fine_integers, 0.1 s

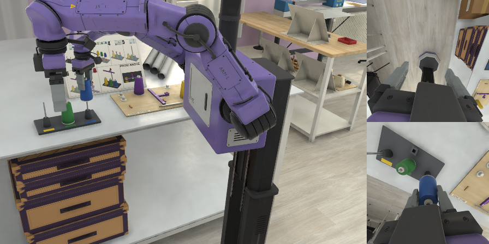R 458 -519 1053, 0 0 -100, -63 -77 0, 45. L 555 115 1288, 0 0 -100, 0 -100 0, 94. Base. Camera 532 1013 1689, -29 -83 -48, -95 31 4
45751,-51887,105326,29575,-10571,43,4480,55456,11469,128785,31413,5,2,9400,0,0,0

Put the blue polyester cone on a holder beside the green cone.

45782,-51915,101251,29559,-10560,128,3487,55492,11453,128767,31412,8,-5,9400,-1,2,-1
